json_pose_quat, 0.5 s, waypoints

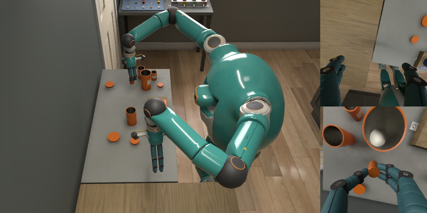R 451 -376 90, -1 0 -100, -17 99 0, 18, tips 0 -19 145, 12 16 146, -12 16 147. L 419 255 229, 0 0 -100, 0 -100 0, 126, tips 0 75 145, 12 -74 147, -12 -74 147. Base. Camera 521 887 1119, -13 -69 -71, -98 17 1
{"right": {"position": [0.451, -0.376, 0.090], "rotation": [0.004, 0.085, -0.996, 0.000], "gripper": 0.018, "thumb": [0.000, -0.019, 0.145], "index": [0.012, 0.016, 0.146], "middle": [-0.012, 0.016, 0.147]}, "left": {"position": [0.419, 0.255, 0.229], "rotation": [0.000, -1.000, 0.000, -0.001], "gripper": 0.126, "thumb": [0.000, 0.075, 0.145], "index": [0.012, -0.074, 0.147], "middle": [-0.012, -0.074, 0.147]}, "base": [0.000, 0.000, 0.000]}

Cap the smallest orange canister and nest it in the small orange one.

{"right": {"position": [0.394, -0.448, 0.147], "rotation": [0.008, 0.205, -0.979, -0.001], "gripper": 0.003, "thumb": [0.000, -0.005, 0.140], "index": [0.012, 0.005, 0.142], "middle": [-0.012, 0.004, 0.142]}, "left": {"position": [0.420, 0.255, 0.228], "rotation": [0.001, -1.000, 0.000, 0.000]}}
